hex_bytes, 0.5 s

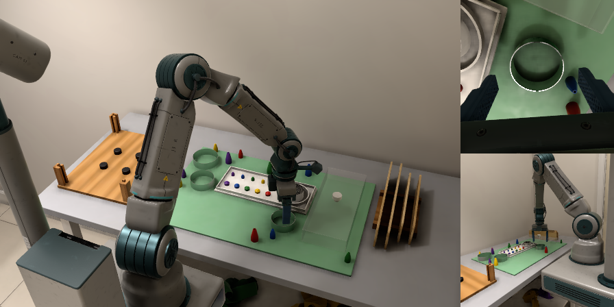R 117 951 1031, 0 100 0, 6 0 -100, 91. Base. Camera 1026, -2 59 81, 100 4 0

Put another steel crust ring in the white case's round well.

8057F49318008008002CE800800800
